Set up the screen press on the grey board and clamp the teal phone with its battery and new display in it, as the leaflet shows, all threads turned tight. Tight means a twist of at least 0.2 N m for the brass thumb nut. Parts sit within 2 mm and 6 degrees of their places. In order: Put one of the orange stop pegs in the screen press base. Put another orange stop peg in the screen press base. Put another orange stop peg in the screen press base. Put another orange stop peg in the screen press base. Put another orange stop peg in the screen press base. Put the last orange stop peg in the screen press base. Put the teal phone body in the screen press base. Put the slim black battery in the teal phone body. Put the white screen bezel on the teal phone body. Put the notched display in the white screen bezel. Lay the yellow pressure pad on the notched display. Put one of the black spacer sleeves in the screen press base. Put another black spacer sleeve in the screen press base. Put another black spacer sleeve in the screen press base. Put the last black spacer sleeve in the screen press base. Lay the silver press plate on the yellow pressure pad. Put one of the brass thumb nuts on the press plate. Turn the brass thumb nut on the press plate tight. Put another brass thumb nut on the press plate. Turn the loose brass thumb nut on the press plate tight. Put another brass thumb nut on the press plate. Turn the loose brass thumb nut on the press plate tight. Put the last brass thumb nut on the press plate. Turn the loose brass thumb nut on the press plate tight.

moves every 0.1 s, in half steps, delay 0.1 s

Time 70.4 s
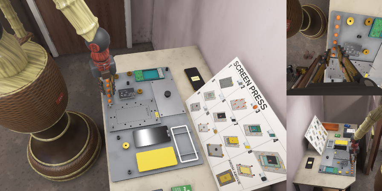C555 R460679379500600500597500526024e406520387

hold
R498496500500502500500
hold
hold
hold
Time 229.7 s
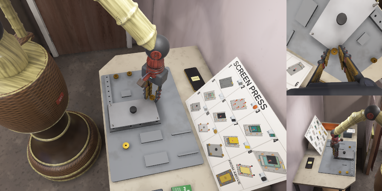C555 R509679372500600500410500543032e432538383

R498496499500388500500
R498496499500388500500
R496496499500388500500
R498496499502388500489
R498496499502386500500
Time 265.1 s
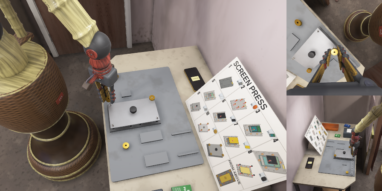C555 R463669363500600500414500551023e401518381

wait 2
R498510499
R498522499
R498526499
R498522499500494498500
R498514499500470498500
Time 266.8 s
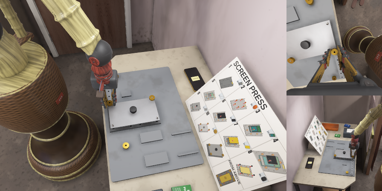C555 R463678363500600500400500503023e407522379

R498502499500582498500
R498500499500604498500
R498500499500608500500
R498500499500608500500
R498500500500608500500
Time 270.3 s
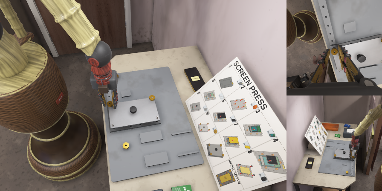C555 R463679363500600500598500519032e407522380

R498496499500386500500
R498496499500386500500
R498498500500388500500
R498498500500388500500
R498498499500388500500
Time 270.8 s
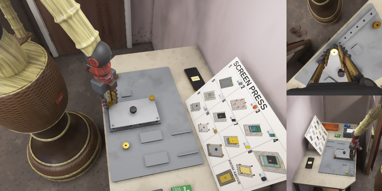C555 R463679363501600500534500594032e406522380

R500496498500388500500
R498496499500388500500
R498496499500386500500
R498498499500386500500
R498498499500388500500
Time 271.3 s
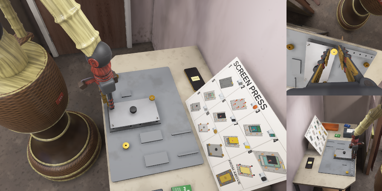C555 R463678363500600500437500577032e407522379

R498498500500388500500
R498496500500388498500
R498496499500388498500
R498498499500388500500
R498498499500388500500
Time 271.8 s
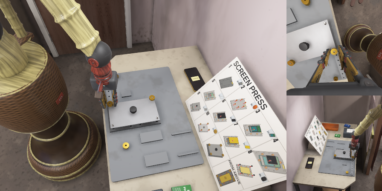C555 R463679363500600500401500486032e407522379

R500498500500388500489
R498496500500386498500
R498496499500394500500
R498496499500434500500
R498498499500474500500
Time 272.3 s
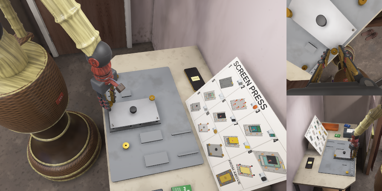C555 R463678363500600500449500414031e407522380

hold
hold
hold
hold
R498496499500546500496
R498496499500592500500
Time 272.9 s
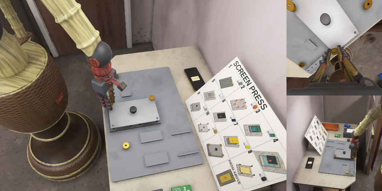C555 R463679363500600500441500419024e406522380

R498496499500612500500
R498496499500614500500
R496496499500614500500
R496496499500612500500
R496496499500612500500
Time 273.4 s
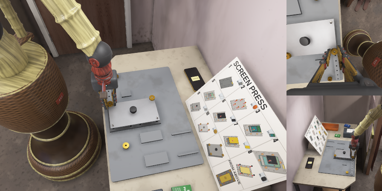C555 R463679363500600500400500509023e406522380

R496496499500612500500
R496496499500614500500
R496496501500614500500
R496496501500612500500
R496496501500612500500
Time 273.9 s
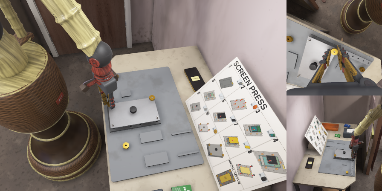C555 R463679363500600500456500590023e406523380

R496496501500612500500
R496496501500614500500
R498496500500614500500
R498496500500612500500
R498496500500612498500
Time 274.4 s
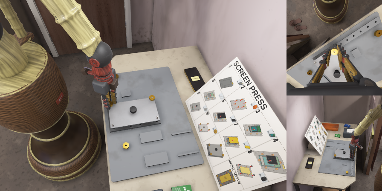C555 R463679363500600500554500584023e407523380

R498496500500614498500
R498496500500614500500
R498496500502612500500
R498496500502612500500
R498496500500612500500
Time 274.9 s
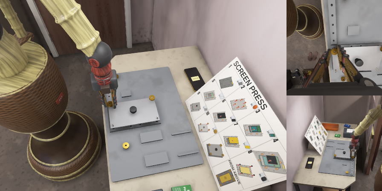C555 R463679363500600500600500497023e406523379

R498496500500614500500
R498496500500614500500
R498496500500612500500
R498496500500612500500
R498496499500614500500
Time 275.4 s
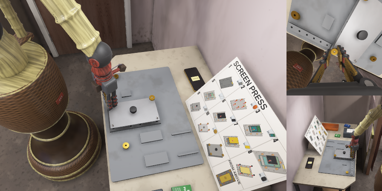C555 R463679363500600500549500413023e407523380

R498496499500606500510
R498494499500566500508
R498494499500526500500
hold
hold
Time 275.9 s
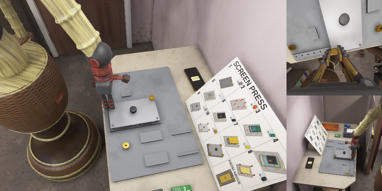C555 R463679363500600500500500400025e406523379

hold
R498498499500492500500
R498500500500454500500
R498498500500412500500
R498496499500390500500
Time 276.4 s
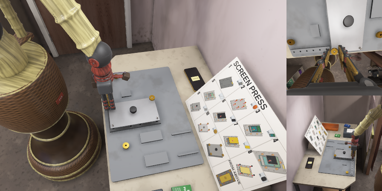C555 R463679363500600500532500405031e406523380

R498496499500388498500
R498498499500388498500
R498498500500388500500
R498498500500388502500
R498498499500388500500
